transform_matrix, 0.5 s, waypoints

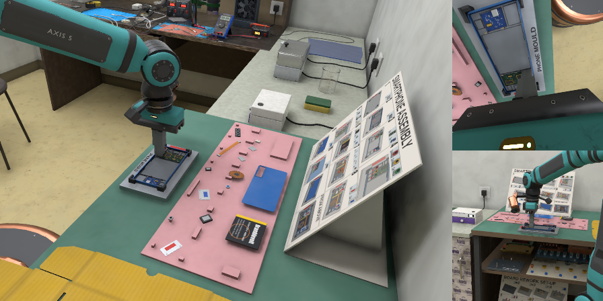R 408 329 35, 0 0 -100, -100 -2 0, 0. Camera 749 -311 523, -21 81 -55, 95 31 9
matrix: 0.021 -1.000 0.000 0.408 -1.000 -0.021 0.003 0.329 -0.003 0.000 -1.000 0.035; gripper: 0.000

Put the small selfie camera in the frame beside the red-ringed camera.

matrix: 0.444 -0.896 -0.004 0.443 -0.896 -0.444 0.000 0.276 -0.002 0.004 -1.000 0.049; gripper: 0.030
